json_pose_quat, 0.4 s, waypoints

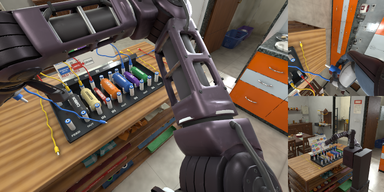R 468 30 408, 82 -17 -54, 0 96 -30, 3, tips 14 27 90, 16 48 91, 5 37 53, -8 36 47, -18 35 42. Base. Head -41 46. Camera 112 -54 617, 53 -45 -72, -65 -76 0
{"arm": {"position": [0.468, 0.030, 0.408], "rotation": [0.459, -0.071, 0.876, -0.132], "gripper": 0.003, "thumb": [0.014, 0.027, 0.090], "index": [0.016, 0.048, 0.091], "middle": [0.005, 0.037, 0.053], "ring": [-0.008, 0.036, 0.047], "little": [-0.018, 0.035, 0.042]}, "base": [0.000, 0.000, 0.000], "head": [-0.710, 0.798]}

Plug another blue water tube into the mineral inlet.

{"arm": {"position": [0.465, 0.023, 0.435], "rotation": [0.497, -0.136, 0.842, -0.161], "gripper": 0.000, "thumb": [0.017, 0.047, 0.079], "index": [0.019, 0.030, 0.078], "ring": [-0.008, 0.035, 0.047]}}
